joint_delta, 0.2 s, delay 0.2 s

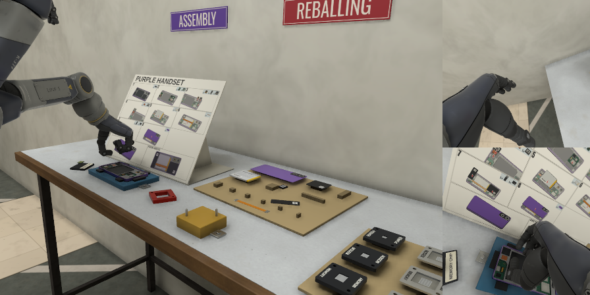R joints 22 -28 -36 113 -34 -56 47, 354 -119 50, 8 15 -99, 89 -46 0, 8, tips 17 31 106, 18 63 108, 7 44 74, -10 40 66, -21 39 59. L joints 61 91 -54 101 75 -96 35, 493 279 445, 0 0 -100, -100 0 0, 96, tips 15 12 123, 21 -106 124, 4 -106 125, -13 -107 122, -28 -104 102. Torso joints 670. Base. Camera -424 -785 335, 89 38 -25, 40 -92 1

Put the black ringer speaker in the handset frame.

R544481588558528482501504t500497500i500502500m500500500r500500500l500500500 B500500500
